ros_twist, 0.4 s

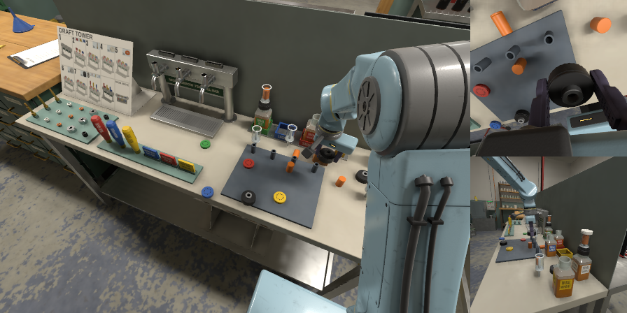R 525 166 962, 10 -2 -100, -14 -99 1, 45. Base. Camera 10 216 1472, 59 26 -77, 41 -91 0

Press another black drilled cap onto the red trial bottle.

twist: {linear: {x: 0.208, y: 0.063, z: 0.077}, angular: {x: 0.00, y: 0.01, z: 0.00}}
gripper: {position: 0.032}
cmd_vel: {linear: {x: 0.000, y: 0.000}, angular: {z: 0.000}}
